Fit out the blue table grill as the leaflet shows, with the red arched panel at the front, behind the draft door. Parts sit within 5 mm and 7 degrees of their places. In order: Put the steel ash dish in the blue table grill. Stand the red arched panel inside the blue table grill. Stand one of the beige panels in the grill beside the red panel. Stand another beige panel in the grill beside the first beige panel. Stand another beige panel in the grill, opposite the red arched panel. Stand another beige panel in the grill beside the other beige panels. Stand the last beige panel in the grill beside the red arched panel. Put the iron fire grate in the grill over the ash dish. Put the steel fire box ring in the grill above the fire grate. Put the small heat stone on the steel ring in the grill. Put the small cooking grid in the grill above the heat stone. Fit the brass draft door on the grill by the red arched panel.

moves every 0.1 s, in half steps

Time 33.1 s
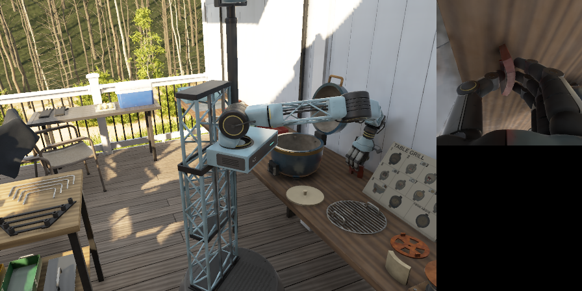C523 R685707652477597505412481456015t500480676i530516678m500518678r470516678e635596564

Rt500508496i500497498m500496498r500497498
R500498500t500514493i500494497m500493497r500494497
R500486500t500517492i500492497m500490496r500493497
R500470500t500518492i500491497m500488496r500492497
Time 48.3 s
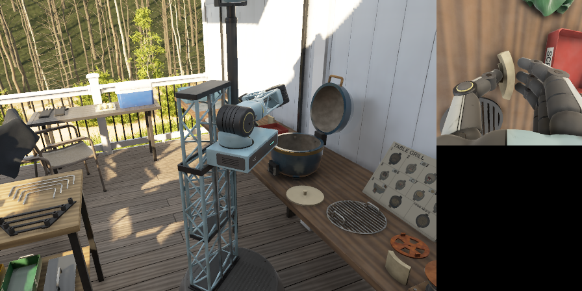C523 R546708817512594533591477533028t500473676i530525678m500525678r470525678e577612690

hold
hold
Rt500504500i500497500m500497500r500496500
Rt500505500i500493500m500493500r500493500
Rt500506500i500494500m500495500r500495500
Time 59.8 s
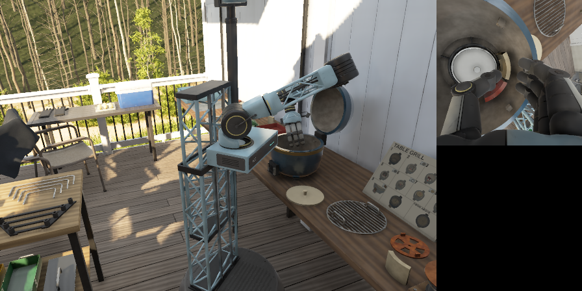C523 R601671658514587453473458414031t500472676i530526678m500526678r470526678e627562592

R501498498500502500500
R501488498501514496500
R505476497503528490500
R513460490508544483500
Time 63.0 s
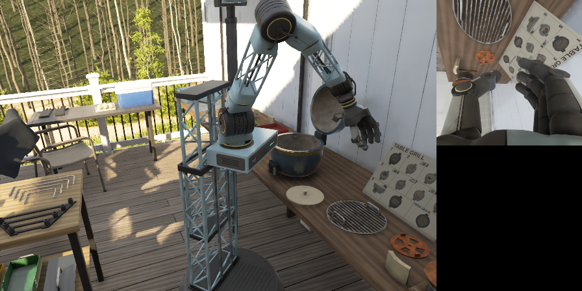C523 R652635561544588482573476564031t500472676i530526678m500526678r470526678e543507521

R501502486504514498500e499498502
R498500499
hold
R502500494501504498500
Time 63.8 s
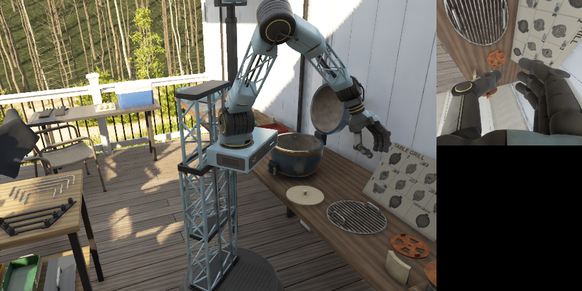C523 R654638548541589478589467531031t500472676i530526678m500526678r470526678e543508519

R506528415525568494500
R503530416524568496500e512520476
R503530416521570496500e514524473
R502532417520570498500e517526472
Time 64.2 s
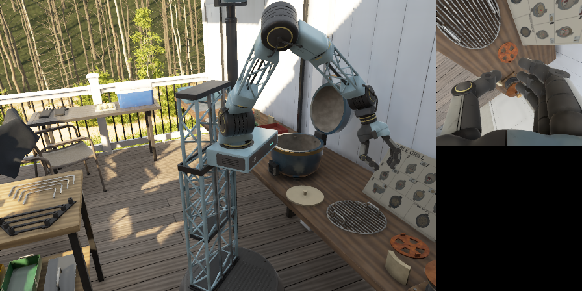C523 R655645528531592475588463471031t500472676i530526678m500526678r470526678e546512514

R500536420520568498500e518526474
R498538419517568498500e520528472
R495540419516570500500e521530471
R494542421516570500500e521534471
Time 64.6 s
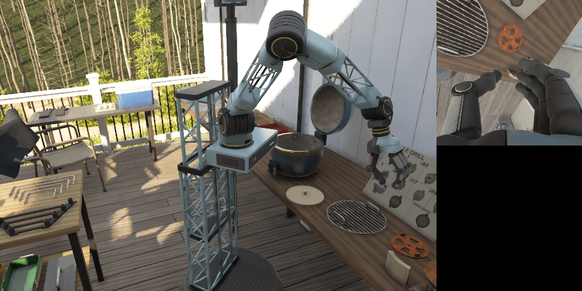C523 R654654510518595475560469426031t500472676i530526678m500526678r470526678e550519507

R494542424516570500500e522534472
R491544424514570501500e524536470
R490546426512570502500e527540470
R489548427510572503500e527542473
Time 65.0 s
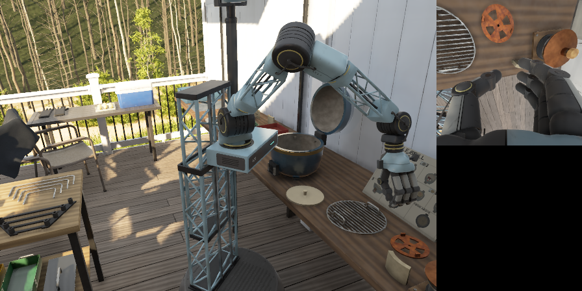C523 R652662496506598479520478404031t500472676i530526678m500526678r470526678e554527500

R488550432509572505500e528544474
R487550433509570505500e528544474
R486552435506570505500e527544476
R485552439503572505500e529546477
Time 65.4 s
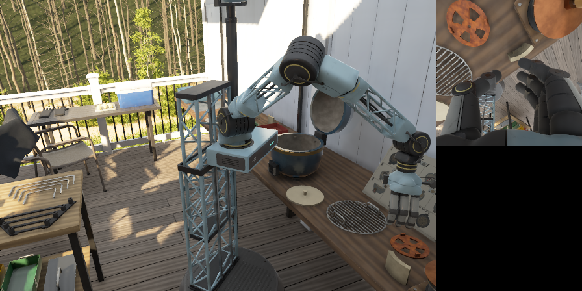C523 R649673481493599486468485407031t500472676i530526678m500526678r470526678e560537494

R484554443501572506500e531546481
R484554446499570507500e531546484
R485554452498570506500e531544487
R485552458493570505500e530538491
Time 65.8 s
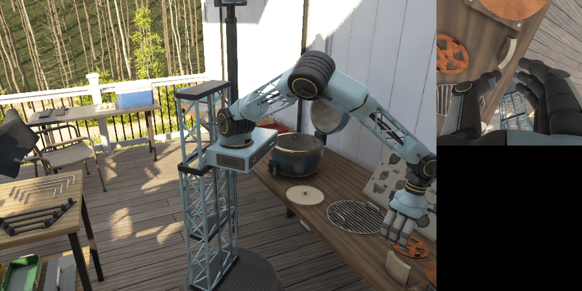C523 R645686469481598494421482441031t500472676i530526678m500526678r470526678e567547490

R487546469492564504500e528530497
R489538478490554503500e526520503
R493528487490538503500e523514506
R498518493490520503500
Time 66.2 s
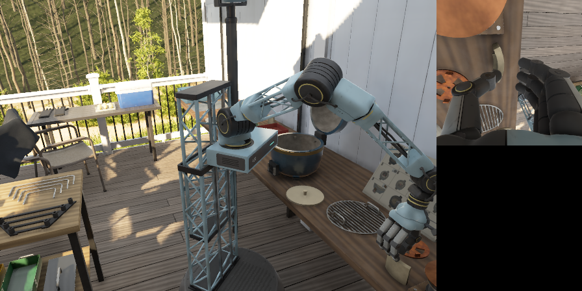C523 R643694465477597495406477474031t500472676i530526678m500526678r470526678e572553490

hold
R500502500
R500500500500500500500
hold
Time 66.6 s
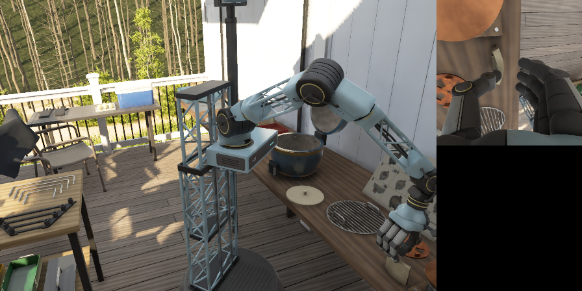C523 R643695464477597494406476476031t500472676i530526678m500526678r470526678e574553491

R503504502
R510520503
R517538504t500501500i500498500m500498500r500498500
R516544502t500502500i500499500
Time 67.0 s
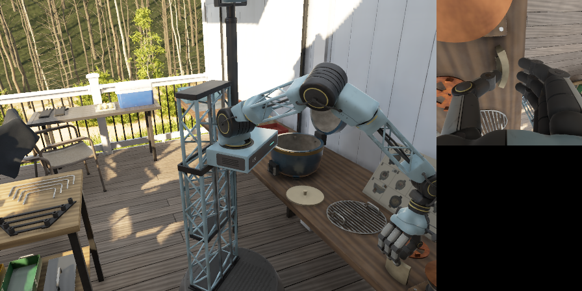C523 R645700465477597494406476476030t500472676i530525678m500526678r470525678e576556490

R507536501t500506498i500497499m500496499r500497499e513528493
R502530501t500501500i500499500m500499500r500499500e506522492
R500524500e507516495
R502514501r500501500e504508498
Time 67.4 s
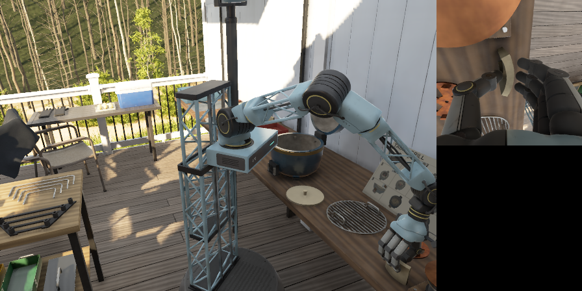C523 R646706465476597494406476476027t500474675i530524678m500524678r470524678e579562489

hold
hold
Rt500501500i500499500m500498500r500499500
Rt500504500i500495500m500495500r500495500
Rt500508500m500495500r500491500
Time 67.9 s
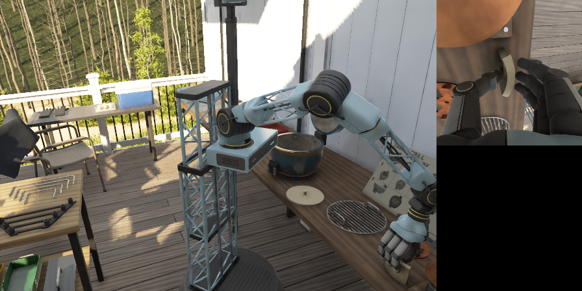C523 R646706465477597494406476476024t500475675i530523678m500522678r470523678e579562489

Rt500504500i500495500m500495500r500496500
Rt500504500i500495500m500495500r500495500
Rt500504500i500495500m500495500r500496500
Rt500504499i500498499m500498499r500498499
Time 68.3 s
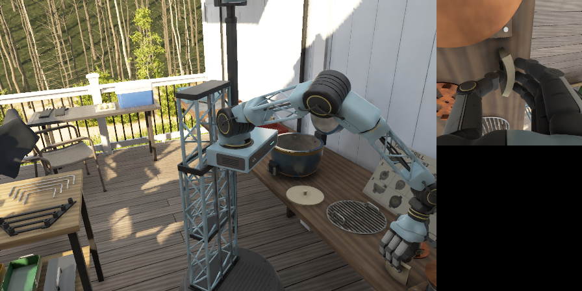C523 R646706465477597494406476476014t500480676i530517678m500517679r470516678e579562489

Rt500513495i500495498m500494497r500495498
R500498500t500520490i500492496m500489495r500491496
R500486500t500519491r500492497
R500470500t500518492i500492497m500487495r500492497
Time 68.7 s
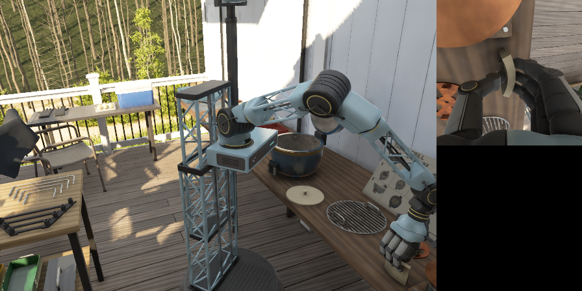C523 R646706465477597494406476476011t500483674i530514676m500517678r470514676e579561489

R499452502i500493498
R499438502e481464508
R500440500e481466508
R498456499e488476506
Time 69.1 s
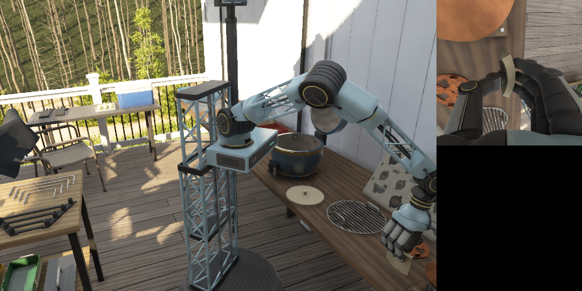C523 R646694465477597494406476476011t500483675i530513677m500517678r470513676e575554491

R501476498t500517493e495488503
Re499498502
Rm500488496r500493498
R500498500t500516493i500494498
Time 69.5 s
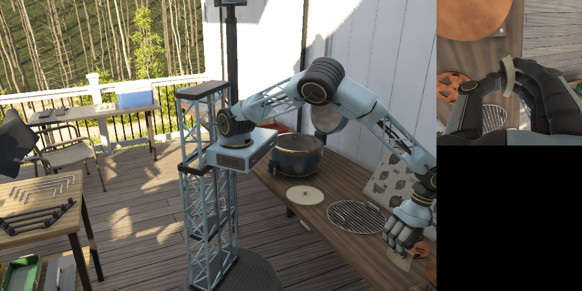C523 R646692465477597494406476476011t500483675i530513677m500517678r470513676e575552492

R499494502500498500500
R493474515499488502500t500515494i500495498m500489496r500494498
R487454533500476503500t500514494
R478438567500462503500e473434530
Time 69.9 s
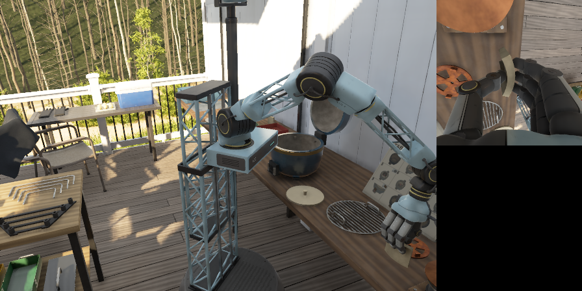C523 R645687468477597492409475467011t500483675i530513677m500517678r470513677e573547494

R470436592499456504500r500495498e470422540
R470440609499456504500t500513494i500496498e474422551
R472448618500458503500m500490497e481428556
R475454621499460504500i500496499e485434557
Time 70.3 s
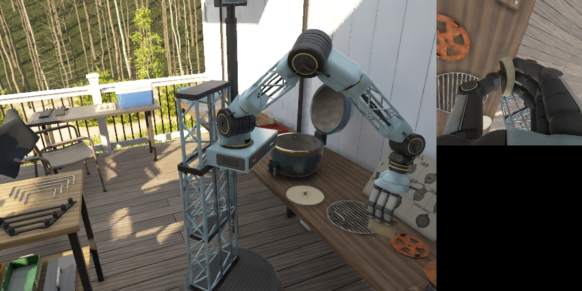C523 R638675490479596483424473440011t500483675i530513676m500517678r470513677e567531505

R477454622501462506500e491442557
R480460625502464504500e492448558
R483462624500464503500e495454557
R484464626499466504500e498460557
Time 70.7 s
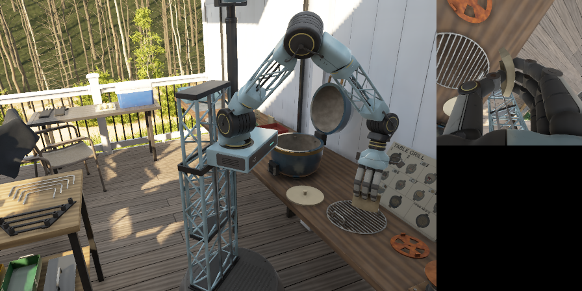C523 R634666516482596477445471422011t500483675i530514677m500517678r470513677e565518518

R486466627499466504500e502464558
R487470628500466503500e504468557
R487470628500466503500e506470556
R489472627500468503500e510476554
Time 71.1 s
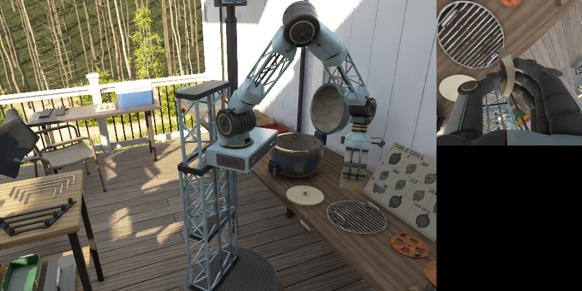C523 R631659543487595471467468411011t500483675i530514677m500517678r470513677e566511531

R489474627499468502500e512480553
R490476628499468502500e514486552
R490476628500468503500e519490553
R491478631500466503500e523494551
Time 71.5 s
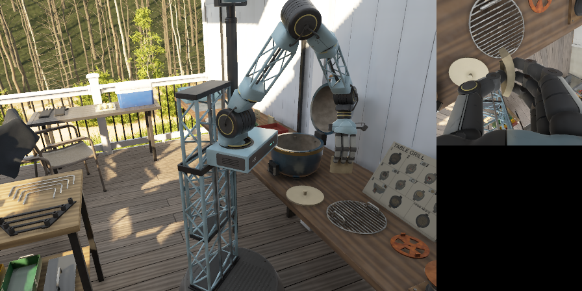C523 R628654570493594467490467406011t500483675i530514677m500517678r470513677e569507543

R492480629499466502500e527498550
R490482628499466502500e531502551
R490484628499466502500e536506551
R489486629499466502500t500512495e539510554
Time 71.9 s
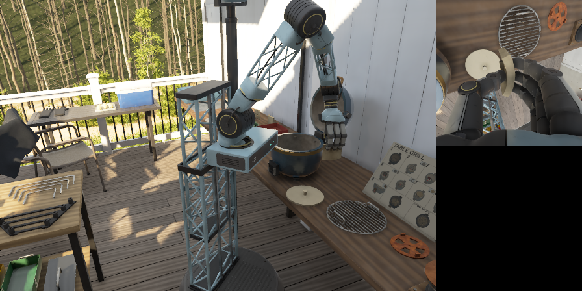C523 R627650598501593464515465408011t500483675i530514677m500517678r470513677e576507554

R487488628499466502500e542514556
R487490628497464500500e542516559
R487492628498462499500e544518563
R485494628498460499500e544522566
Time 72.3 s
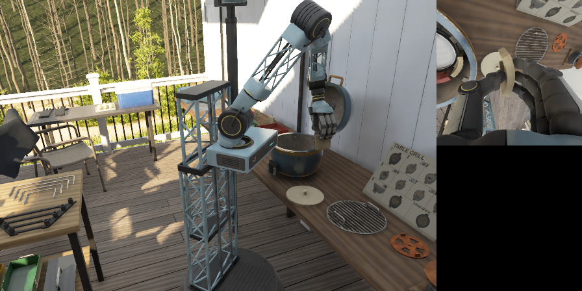C523 R624648626511593464539463416011t500483675i530514677m500517678r470513677e585511567

R483498627498460499500e544524571
R480508625497454500500e543530575
R478516618498452499500e540532575
R481540585498462499500e541538564
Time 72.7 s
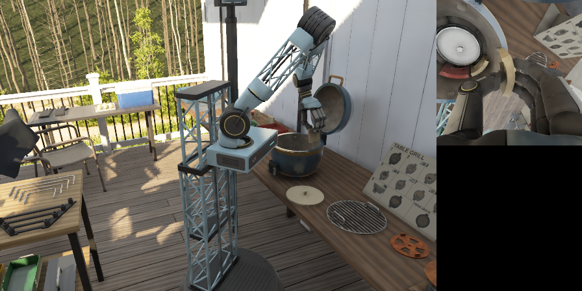C523 R621650653523592467564460434011t500483675i530514677m500517678r470513677e595517584

R488564547500476500500e543542549
R495580516e544546535
R498578503503496500500e540546527
R498560499e529536518
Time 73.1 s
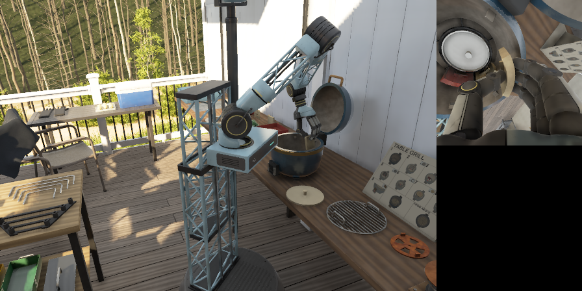C523 R619665659526591469571460442011t500483675i530514677m500517678r470513677e605527593

R500538497e517522511
R498516496e508510503
hold
hold
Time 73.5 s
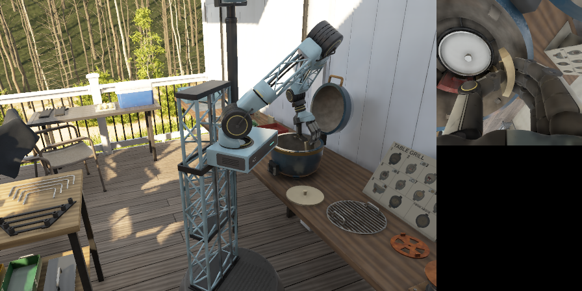C523 R619671659527592470571460442011t500483675i530514677m500517678r470513677e607530595

R500498500
R500502500
R500520497498500499500
R498540496
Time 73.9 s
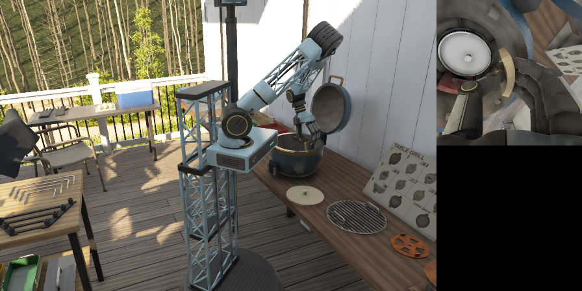C523 R619671659527592470571460442011t500483675i530514677m500517678r470513677e608531595

R498554499497500498500e525536530
R496556502495500493500e527542540
R495552503493500492500
R495546503495500493500
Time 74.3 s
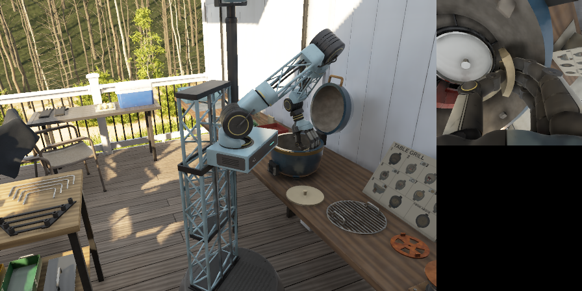C523 R619684659530589466570455444011t500483675i530513677m500517678r470513677e613539604

R497536500497500495500
R500530497498500496500
R500524497
R501522498
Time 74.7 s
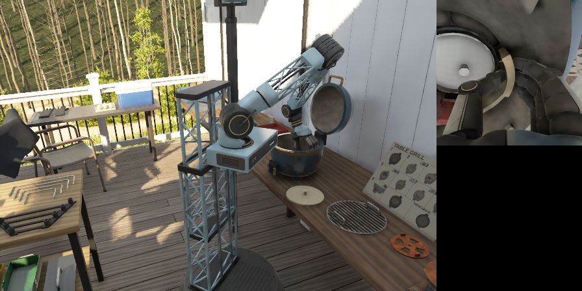C523 R619692659533588464568452445011t500483675i530513677m500517678r470513677e615545609

R501520498502500501500
R498516499503500502500
R498510499506500502500e509510482
R496506499508500503500t500509497i500497499m500493498r500496499e509506479
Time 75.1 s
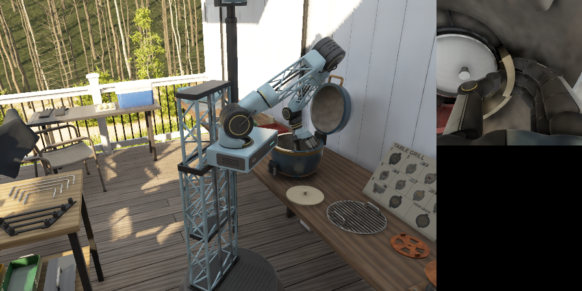C523 R619695659531589466569454444011t500483675i530513677m500517678r470513677e617547608

Rt500503499i500499500m500498499r500499500
R497500500t500499500i500501500m500501500r500501500
hold
Rt500499500i500501500m500501500r500501500
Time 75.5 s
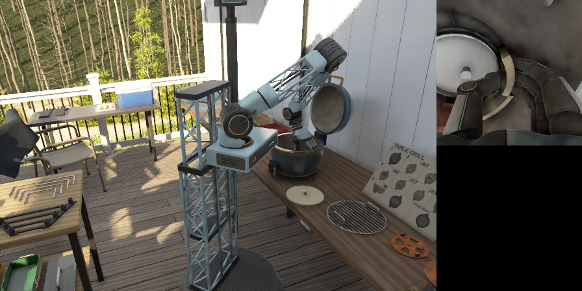C523 R618696659530590468569456443014t500481676i530515677m500518678r470514677e618547607

Ri500501500r500501500
R500500500t500497500i500503500m500503500r500503500
Ri500503500r500503500
hold
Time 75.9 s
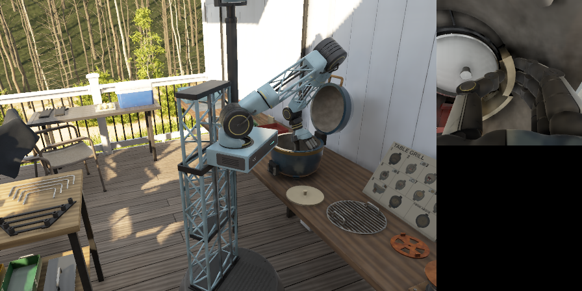C523 R618696659530590468569456443018t500479676i530517677m500520678r470517677e618548607

hold
Rm500502500
R500498497498500496500
R501498496497500490500
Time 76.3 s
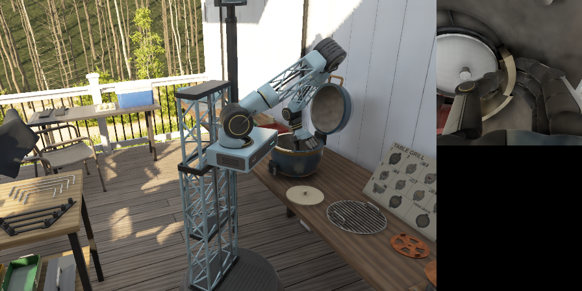C523 R618696659532589468569455443020t500478676i530518677m500521678r470517677e618547608

R501500496496498486500
R501500493492498484500t500501500
R499498494491498483500
R501498496491498483500
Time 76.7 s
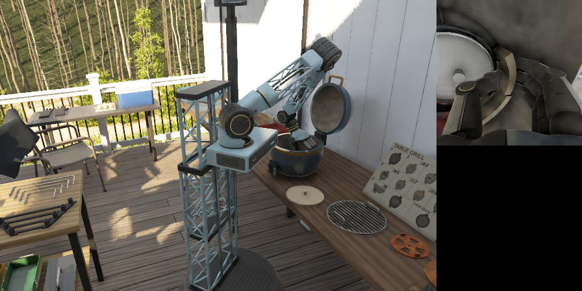C523 R619696657543582463563443447021t500478676i530518677m500522678r470518677e615547616

R502496494489498481500
R502492494490500484500m500499500
R496482502495500493500
R493474505500500503500t500500499
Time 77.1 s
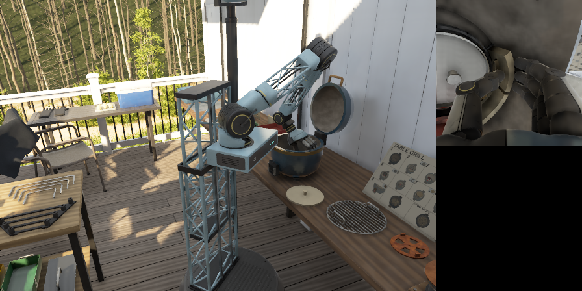C523 R619693657550577460559436450020t500478676i530518677m500522678r470518677e613548623

R495482503
R497494500502500501500t500499500i500502500r500502500
Rm500501500
R500500500r500503501
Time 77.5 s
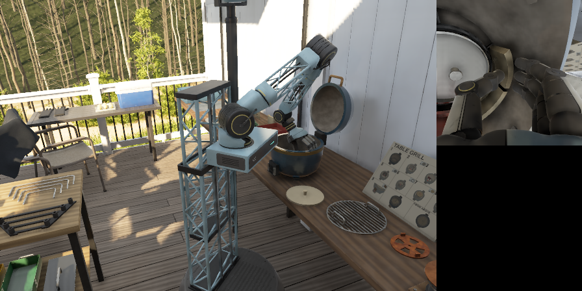C523 R619691657549578460559437450020t500478675i530520677m500521678r470519677e612545621

R499496502502500501500t500498501i500503501m500502500r500503501
R492480507505500507500m500501500e497482472
R487458510510500513500t500498500m500501500r500502500e490462448
R483434512515500517500t500495500i500505500m500504500r500505500e478440431
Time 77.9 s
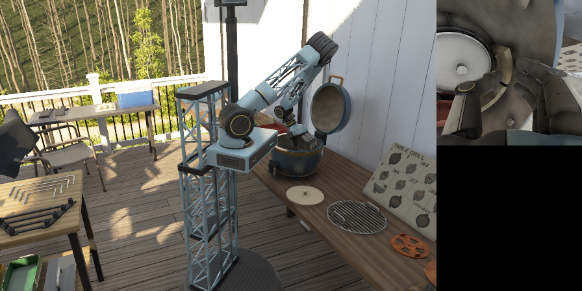C523 R617685659544583464563444447023t500476676i530522678m500523678r470522678e611541616

R483418515516500518500t500495500r500505500e468428421
R486406512513500516500e460426422
R489400507510500513500e452428426
R493396505e445432438
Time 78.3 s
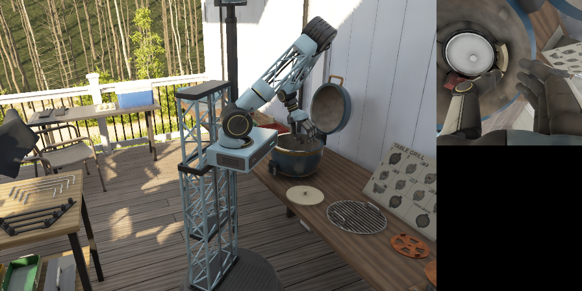C523 R613665662535589472568455442031t500472676i530526678m500526678r470526678e603525600

R499398502e442438451
R502410501e447448463
R503430500e460462473
R501462498
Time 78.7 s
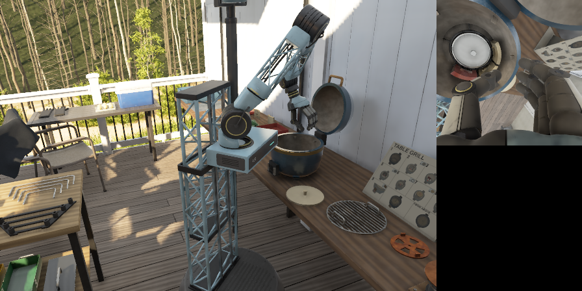C523 R613648662535590473569456442031t500471676i530526678m500526678r470526678e591514591

hold
hold
hold
R500498500
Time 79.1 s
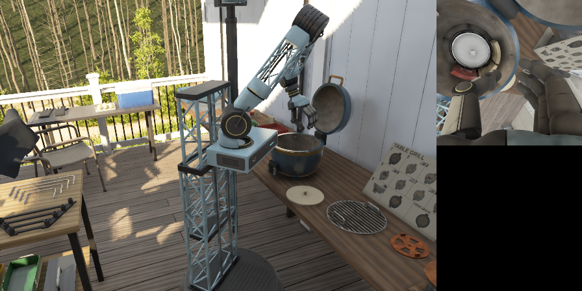C523 R613648662535590472569456442031t500471676i530526678m500526678r470526678e591514591

B497500498
B492500494
B486500489
B480500485
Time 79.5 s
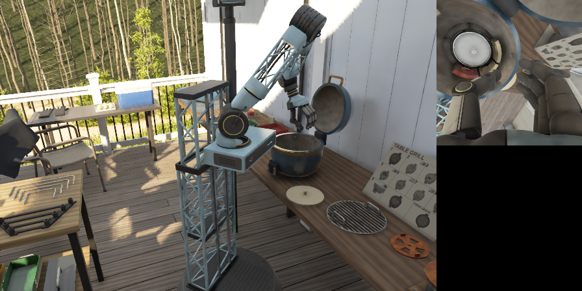C523 R611648662534590472567456441031t500471676i530526678m500526678r470526678e588513591

B474500480
B469501476
R498500499 B464501472
B458501470
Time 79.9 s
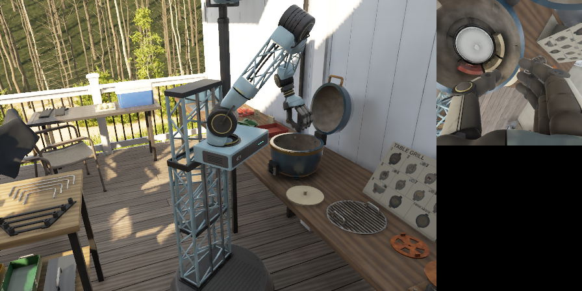C523 R604648660532590469563456436031t500471676i530526678m500526678r470526678e577513592

B453501466
B449502461
B445502458
B441502457
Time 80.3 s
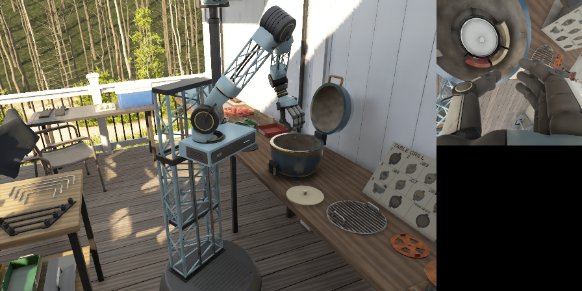C523 R595648660528590466556456430031t500471676i530526678m500526678r470526678e558513595

B437503454
B434503450
B432503450
R500500500 B430503449
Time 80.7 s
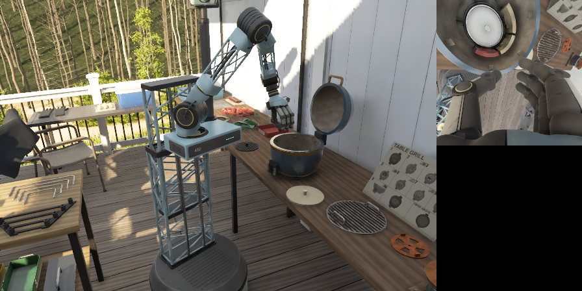C523 R579648662522590462544456422031t500471676i530526678m500526678r470526678e535513603

B428504446
B426504445
B426504446
B425504446
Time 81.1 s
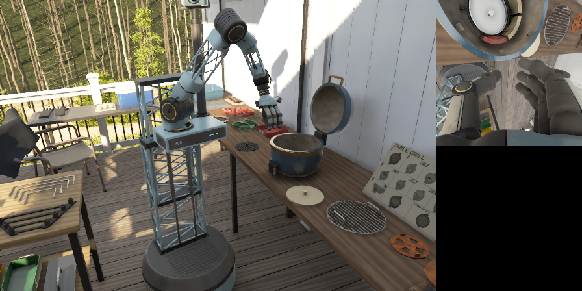C523 R563648666516590459530456415031t500471676i530526678m500526678r470526678e511513615

B425504445
B426504446
B428504447
B429504448
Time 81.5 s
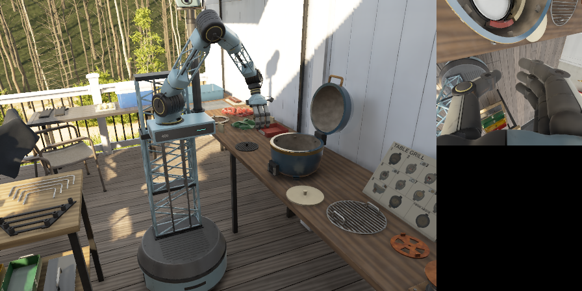C523 R549648673509590457515456412031t500471676i530526678m500526678r470526678e488513631

B431504450
B433504452
B436503454
B440503457
